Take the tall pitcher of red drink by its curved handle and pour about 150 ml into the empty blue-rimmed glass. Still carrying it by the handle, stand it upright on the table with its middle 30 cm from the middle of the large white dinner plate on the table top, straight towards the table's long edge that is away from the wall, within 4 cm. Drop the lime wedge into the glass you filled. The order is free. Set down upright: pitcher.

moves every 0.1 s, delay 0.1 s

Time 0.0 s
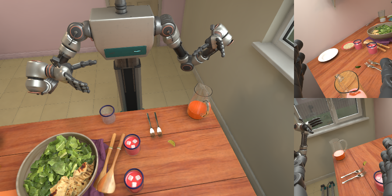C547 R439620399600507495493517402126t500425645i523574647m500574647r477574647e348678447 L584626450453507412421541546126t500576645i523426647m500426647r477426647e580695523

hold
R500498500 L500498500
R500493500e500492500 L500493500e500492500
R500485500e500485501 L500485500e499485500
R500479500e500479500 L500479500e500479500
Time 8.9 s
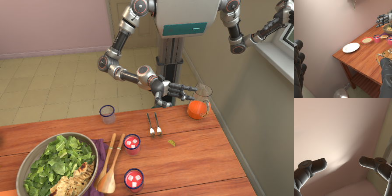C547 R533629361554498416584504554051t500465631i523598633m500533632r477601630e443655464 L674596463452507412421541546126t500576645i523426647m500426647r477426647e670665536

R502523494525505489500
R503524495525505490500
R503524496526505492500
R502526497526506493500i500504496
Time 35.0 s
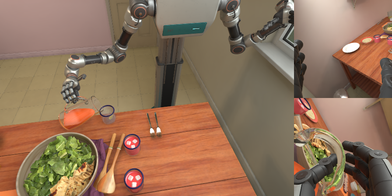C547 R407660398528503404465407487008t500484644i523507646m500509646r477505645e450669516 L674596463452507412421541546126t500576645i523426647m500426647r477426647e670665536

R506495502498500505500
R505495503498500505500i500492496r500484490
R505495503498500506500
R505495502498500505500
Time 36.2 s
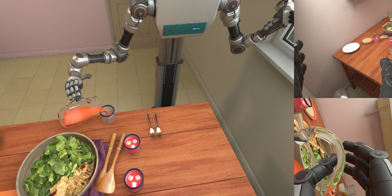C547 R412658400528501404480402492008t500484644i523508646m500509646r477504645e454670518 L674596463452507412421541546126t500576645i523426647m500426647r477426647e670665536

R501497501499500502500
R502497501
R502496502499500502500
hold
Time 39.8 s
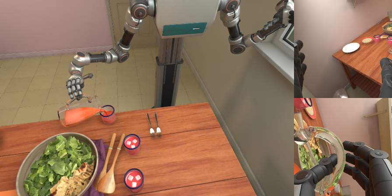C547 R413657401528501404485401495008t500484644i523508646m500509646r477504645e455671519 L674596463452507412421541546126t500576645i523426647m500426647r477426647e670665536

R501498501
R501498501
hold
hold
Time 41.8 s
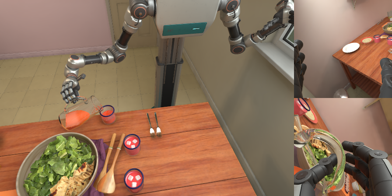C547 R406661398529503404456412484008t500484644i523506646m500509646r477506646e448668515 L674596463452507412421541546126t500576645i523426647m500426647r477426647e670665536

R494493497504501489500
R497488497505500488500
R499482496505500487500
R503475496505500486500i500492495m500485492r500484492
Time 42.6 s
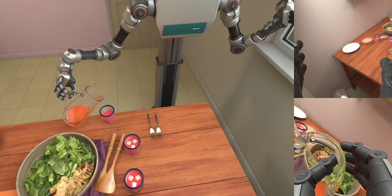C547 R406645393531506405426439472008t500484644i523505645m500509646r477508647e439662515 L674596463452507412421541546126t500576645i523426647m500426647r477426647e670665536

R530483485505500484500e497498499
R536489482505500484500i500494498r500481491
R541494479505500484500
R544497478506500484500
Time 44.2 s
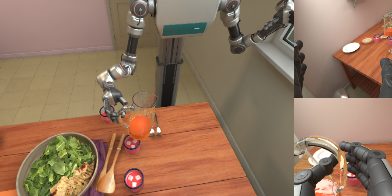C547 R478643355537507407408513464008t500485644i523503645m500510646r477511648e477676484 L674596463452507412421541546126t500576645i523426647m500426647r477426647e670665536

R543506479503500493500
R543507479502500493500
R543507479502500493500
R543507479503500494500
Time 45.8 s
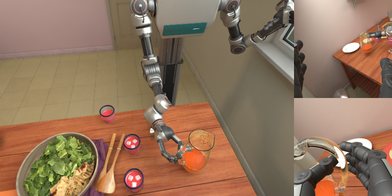C547 R534676326540507408412532464008t500485644i523504645m500510646r477512648e509670465 L674596463452507412421540546126t500576645i523426647m500426647r477426647e670665536

R502516500500500500500
R501512501500500501500
R500510501500500501500i500495497m500484493r500472485
R500506501499500503500
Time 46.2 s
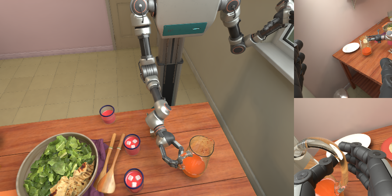C547 R535684326539507408411529464008t500485644i523502644m500510646r477512648e506670464 L674596463452507412421541546126t500576645i523426647m500426647r477426647e670665536

R500503501497499506500
R500502501497499509500
R499502501496500510500i500492496r500474486
R500501501496500508500
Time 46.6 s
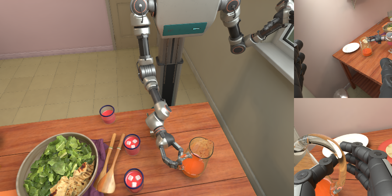C547 R535686326539507408408515463008t500485644i523505644m500510646r477509646e503670464 L674596463452507412421541546126t500576645i523426647m500426647r477426647e670665536

R500501501498500506500i500490495r500478487
R500500501499500503500
hold
Ri500488494m500485493r500480489
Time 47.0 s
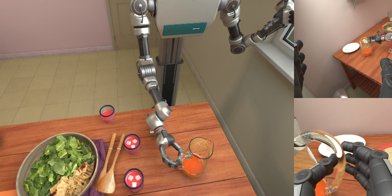C547 R535686326538507408408506462008t500485644i523506645m500510646r477507646e502670464 L674596463452507412421541546126t500576645i523426647m500426647r477426647e670665536

hold
R500499500
R500499500500500500500
hold
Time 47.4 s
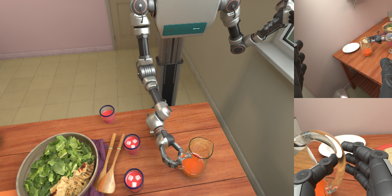C547 R535686326538507408408507462008t500485644i523506645m500510646r477507646e502670464 L674596463452507412421541546126t500576645i523426647m500426647r477426647e670665536

hold
R500500500t500522490i500489495m500487495r500483491
R501501500500500501500t500509497i500495498m500495498r500492497
Rt500499500i500501500m500501500r500501500
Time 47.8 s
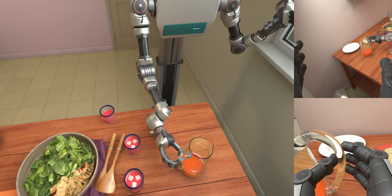C547 R535686326538507408408507462008t500485644i523506645m500510646r477507646e502670464 L674596463452507412421541546126t500576645i523426647m500426647r477426647e670665536

Rt500499500r500501500
R500500500500500501500t500498500i500501500m500501500r500502500
Rt500498500i500502500m500502500r500502500
Rt500496500i500505500m500505500r500505500
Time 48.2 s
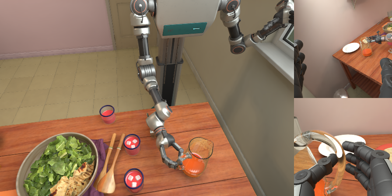C547 R535687326538507408408505462012t500482645i523508645m500512646r477509646e502670464 L674596463452507412421541546126t500576645i523426647m500426647r477426647e670665536

Rt500489500i500515501m500512500r500514500
Rt500488500i500517501m500513500r500516500
Rt500492500
Rm500506500
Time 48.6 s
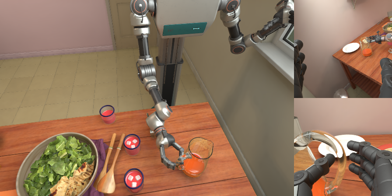C547 R535686326538507408408505462032t500473645i523522646m500523646r477522646e502670464 L674596463452507412421541546126t500576645i523426647m500426647r477426647e670665536

hold
hold
R500500501i500501500r500501500
hold
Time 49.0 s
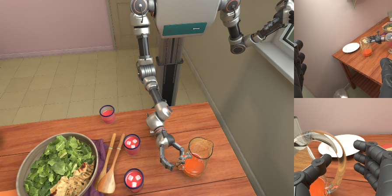C547 R535687326538507408408505462038t500471645i523526646m500527646r477526646e502670464 L674596463452507412421541546126t500576645i523426647m500426647r477426647e670665536

hold
hold
hold
hold
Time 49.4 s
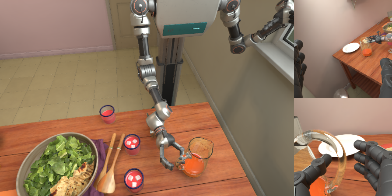C547 R535687326538507408408505462038t500471645i523527646m500527646r477527646e502670464 L674596463452507412421541546126t500576645i523426647m500426647r477426647e670665536

R497499505
R494498511
R492497517501500500500
R489495521
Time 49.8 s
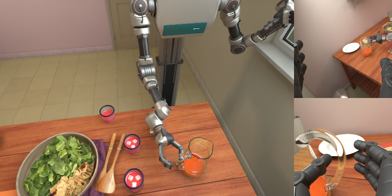C547 R533686329538507408408505462038t500471645i523527646m500527646r477527646e503672469 L674596463452507412421541546126t500576645i523426647m500426647r477426647e670665536

R485487523503500501500
R482480524507500503500
R480476522509500504500
R481475519509500504500
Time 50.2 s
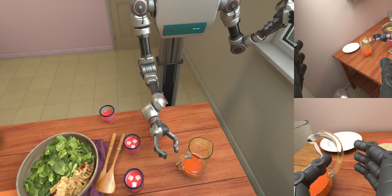C547 R526680340538516409407506463038t500471645i523527646m500527646r477527646e507675479 L674596463452507412421541546126t500576645i523426647m500426647r477426647e670665536

R485481514508500503500
R489487508506500502500
R494492503
R498497501501500501500
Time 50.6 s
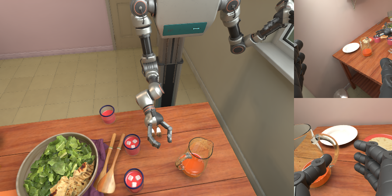C547 R520672345537526411407506463038t500471645i523527646m500527646r477527646e509675480 L674596463452507412421541546126t500576645i523426647m500426647r477426647e670665536

hold
hold
hold
hold
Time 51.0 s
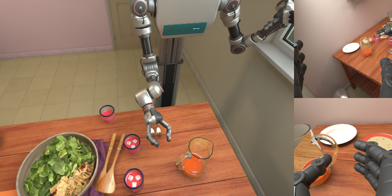C547 R520672346537527411407505463038t500471645i523527646m500527646r477527646e509675480 L674596463452507412421541546126t500576645i523426647m500426647r477426647e670665536

R500500499
hold
R500500499
hold
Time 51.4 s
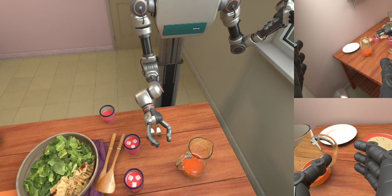C547 R520672345537527411407505463038t500471645i523527646m500527646r477527646e509675479 L674596463452507412421541546126t500576645i523426647m500426647r477426647e670665536

hold
hold
hold
hold
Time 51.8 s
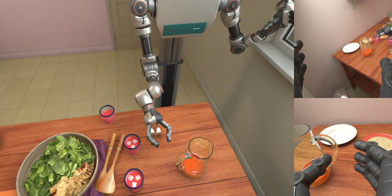C547 R520672345537527411407505463038t500471645i523527646m500527646r477527646e509675479 L674596463452507412421541546126t500576645i523426647m500426647r477426647e670665536

hold
hold
hold
hold
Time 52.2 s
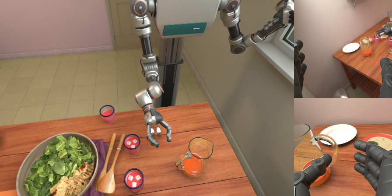C547 R520672345537527411407505463038t500471645i523527646m500527646r477527646e509675479 L674596463452507412421541546126t500576645i523426647m500426647r477426647e670665536

hold
hold
hold
hold
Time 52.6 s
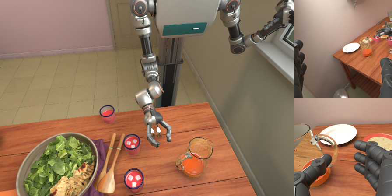C547 R520672345537527411407505463038t500471645i523527646m500527646r477527646e509675479 L674596463452507412421541546126t500576645i523426647m500426647r477426647e670665536

hold
hold
hold
hold
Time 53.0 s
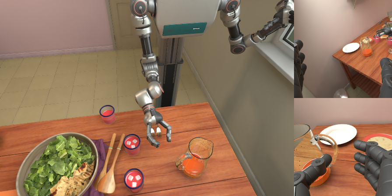C547 R520672345537527411407505463038t500471645i523527646m500527646r477527646e509675479 L674596463452507412421541546126t500576645i523426647m500426647r477426647e670665536

done
